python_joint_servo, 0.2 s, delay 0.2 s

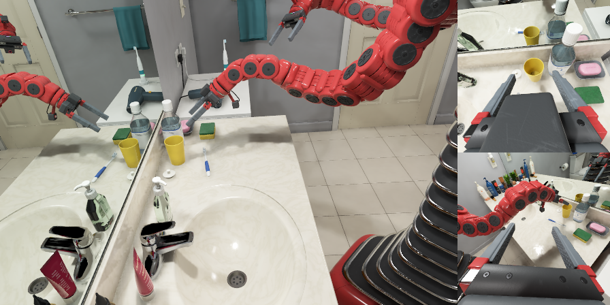R joints 49 23 -33 9 47 -35 130, 590 88 1214, -17 89 -43, 95 5 -29, 80. L joints 40 11 -23 20 -51 -23 12, 703 464 1014, 53 53 -67, 71 -70 1, 80. Torso joints 791. Camera -167 1050 1543, 63 -54 -56, -69 -72 -8
right.servo_j([0.849, 0.395, -0.570, 0.158, 0.814, -0.612, 2.262])
right.gripper.move(0.080)
left.servo_j([0.705, 0.196, -0.395, 0.350, -0.892, -0.403, 0.214])
left.gripper.move(0.080)
torso.move(0.791)

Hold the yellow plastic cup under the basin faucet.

right.servo_j([0.858, 0.389, -0.574, 0.154, 0.795, -0.610, 2.238])
left.servo_j([0.714, 0.193, -0.395, 0.343, -0.893, -0.394, 0.228])
torso.move(0.764)
